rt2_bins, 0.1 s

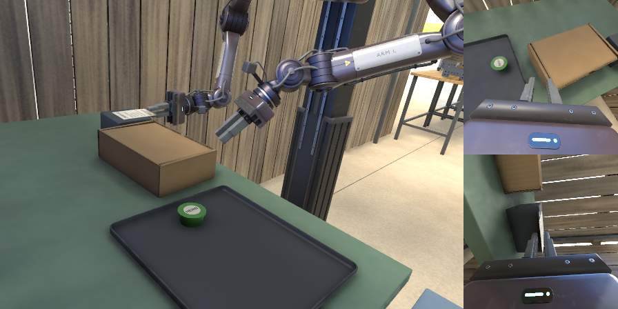R 412 -275 74, 99 15 -5, 5 0 100, 12. L 408 117 135, 67 -23 -71, -32 -95 0, 24. Base. Camera 866 729 408, -58 -72 -39, -80 58 11

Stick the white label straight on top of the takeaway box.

0 129 128 128 128 128 128 228 128 128 128 128 128 128 199 128 128 128
